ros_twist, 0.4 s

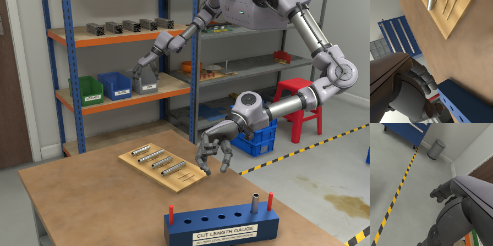R 323 -453 63, 0 0 -100, 100 0 0, 96, tips 15 -12 123, 26 105 124, 5 106 125, -16 106 122, -40 102 103. L 404 554 119, 35 83 -44, -86 47 20, 25, tips 15 -27 125, 22 -67 126, 5 -67 126, -11 -40 66, -27 -38 59. Base. Camera 789 1317 631, -33 -85 -41, -94 35 2

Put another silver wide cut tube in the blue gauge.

right_twist: {linear: {x: 0.000, y: 0.000, z: 0.000}, angular: {x: 0.00, y: 0.00, z: 0.00}}
right_gripper: {position: 0.096}
right_thumb: {thumb_x: 0.000, thumb_y: 0.000, thumb_z: 0.000}
right_index: {index_x: 0.000, index_y: 0.000, index_z: 0.000}
right_middle: {middle_x: 0.000, middle_y: 0.000, middle_z: 0.000}
right_ring: {ring_x: 0.000, ring_y: 0.000, ring_z: 0.000}
right_little: {little_x: 0.000, little_y: 0.000, little_z: 0.000}
left_twist: {linear: {x: 0.053, y: -0.096, z: -0.006}, angular: {x: -0.59, y: 0.43, z: -0.28}}
left_gripper: {position: 0.025}
left_thumb: {thumb_x: 0.000, thumb_y: 0.000, thumb_z: 0.000}
left_index: {index_x: 0.000, index_y: 0.000, index_z: 0.000}
left_middle: {middle_x: 0.000, middle_y: 0.000, middle_z: 0.000}
left_ring: {ring_x: 0.000, ring_y: 0.000, ring_z: 0.000}
left_little: {little_x: 0.000, little_y: 0.000, little_z: 0.000}
cmd_vel: {linear: {x: 0.000, y: 0.000}, angular: {z: 0.000}}
